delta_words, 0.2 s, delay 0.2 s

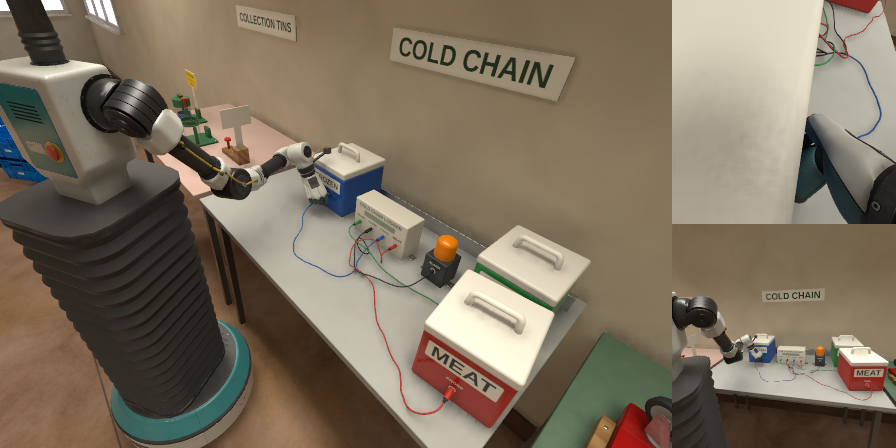R -29 731 1138, 10 90 43, 47 34 -82, 1, tips 17 35 106, 19 56 108, 7 45 63, -10 43 55, -22 42 50. Base. Camera 771, 2 60 80, 100 -4 0

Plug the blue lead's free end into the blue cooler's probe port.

R left 4 up 4 near 2 tipaway 0 open 7t500494500i500506500m500500499r500500500l500500500
